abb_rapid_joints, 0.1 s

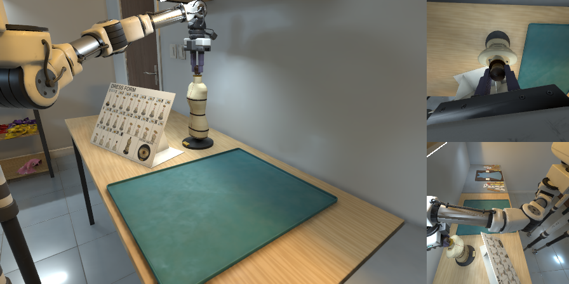R joints -50 105 81 49 -96 -106 164, 833 274 343, 0 0 -100, 26 -97 0, 29. Torso joints 684. Base. Camera 265 -651 447, 54 76 -37, 82 -57 2
MoveAbsJ [-50.5,104.8,81.1,49.4,-95.9,-106.2,164.2], vmax, fine, tool0;
g_MoveTo 28.6;
Set_torso [683.6];
Set_base [0.0,0.0,0.0];

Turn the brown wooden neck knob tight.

MoveAbsJ [-50.3,104.6,81.2,49.1,-95.7,-105.9,164.0], vmax, fine, tool0;
g_MoveTo 39.6;
